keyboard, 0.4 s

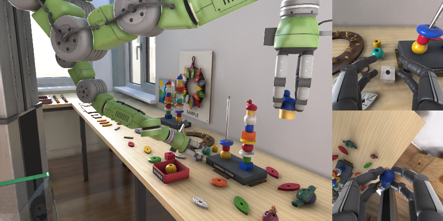R 230 83 457, 0 100 0, -42 0 -91, 17, tips 19 -15 144, 18 18 145, -18 12 144, -18 -17 145. L 140 389 982, 78 50 38, 44 0 -90, 46, tips 18 31 147, 18 -31 147, -18 -31 146, -18 31 147. Base. Camera 1191, 0 22 98, 100 -1 0

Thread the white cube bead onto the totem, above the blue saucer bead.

R> x15 L> f7 s1 x30 thumb 0 -13 0 index 0 12 0 middle 0 14 0 ring 0 -12 0
